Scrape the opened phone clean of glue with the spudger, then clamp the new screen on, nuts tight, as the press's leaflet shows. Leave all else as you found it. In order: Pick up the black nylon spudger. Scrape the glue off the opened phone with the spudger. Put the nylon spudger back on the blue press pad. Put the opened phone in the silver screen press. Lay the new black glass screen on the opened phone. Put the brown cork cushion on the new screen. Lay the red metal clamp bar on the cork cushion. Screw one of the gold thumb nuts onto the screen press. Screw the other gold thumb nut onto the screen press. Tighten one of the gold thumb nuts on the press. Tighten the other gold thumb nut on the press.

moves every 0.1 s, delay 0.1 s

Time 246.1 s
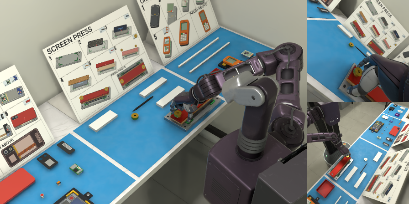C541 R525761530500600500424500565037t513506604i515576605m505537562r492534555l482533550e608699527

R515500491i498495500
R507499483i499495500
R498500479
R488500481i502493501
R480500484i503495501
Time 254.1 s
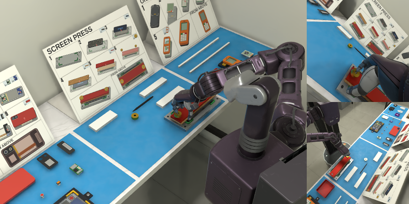C541 R525760530499600501423499564031t513505604i513562604m505537562r492534555l482533550e608698527

Ri499517500
Ri499519500
Ri499521499
Ri500523499
Ri500524499
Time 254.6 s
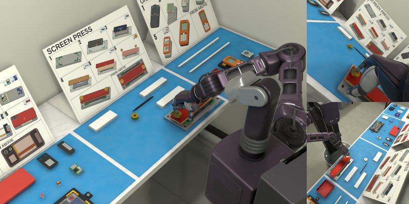C541 R525760529498600501423497564032t513505604i513563605m505537562r492534555l482533550e608699527

Ri500526498
Ri500526497
Ri501520497
R499499500t500501500i500495501
R501493498i500487503
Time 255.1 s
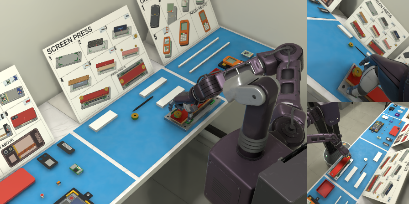C541 R524762530499600500423499564045t513505604i513589603m505537562r492534555l482533550e607700527

R500490499i500487502
R498490500i500492501
R497492502t500501500i500498500
R496495502t500508500i500493500m500500499r500500499l500500499
R496498502t500501500i500497500m500499500r501500500l501500500
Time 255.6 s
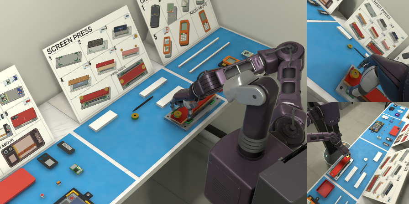C541 R524759530499600500423499564037t513506604i513575605m505537562r492534555l482533550e608698527

Rt500498500i500499500r500500501
Rr500500501
hold
hold
R500504498500502499500
